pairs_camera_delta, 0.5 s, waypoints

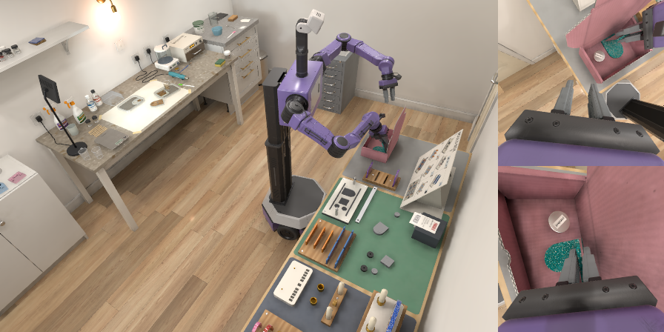R 804 -146 1991, 62 54 57, 69 -3 -72, 12. L 855 -405 2054, 21 93 30, -96 25 -10, 30. Base. Camera 1461, -11 -71 -70

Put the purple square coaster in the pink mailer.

R: position x=+7 y=+20 z=+15 rotation rx=+1.4 ry=-1.7 rz=+1.5 grip=+23 | L: position x=+0 y=+0 z=+0
